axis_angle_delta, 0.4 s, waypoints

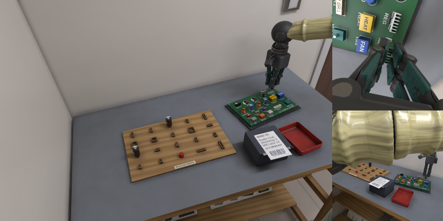R 685 -582 80, -1 0 -100, 98 -21 -1, 10. Base. Camera 171 311 766, 64 -40 -65, -59 -80 -9

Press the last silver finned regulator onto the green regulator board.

position: -0.1 -0.1 -1.3; rotation: -0.26 -0.05 0.96 0.8; gripper: 0.0
base: 0.0 0.0 0.0
